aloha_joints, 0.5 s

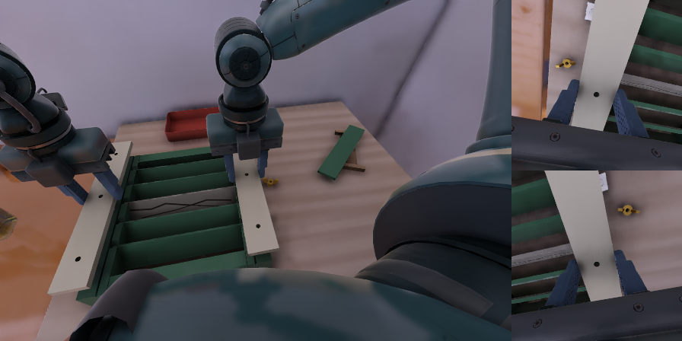R joints -45 143 53 126 116 -66 88, 344 -145 100, 1 0 -100, -28 -96 0, 45. L joints 111 33 -104 108 -74 83 55, 418 104 99, 0 0 -100, -28 -96 0, 45. Torso joints 321. Base. Head -28 48. Camera 100 -37 398, 60 -31 -74, -46 -89 0
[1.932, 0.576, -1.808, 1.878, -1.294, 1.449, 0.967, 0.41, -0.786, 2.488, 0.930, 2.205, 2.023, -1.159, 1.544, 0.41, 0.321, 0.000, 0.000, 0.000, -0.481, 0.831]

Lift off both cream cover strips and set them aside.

[1.911, 0.531, -1.758, 1.941, -1.303, 1.456, 0.723, 0.32, -0.737, 2.332, 0.855, 2.283, 1.966, -1.196, 1.483, 0.32, 0.321, 0.000, 0.000, 0.000, -0.479, 0.829]
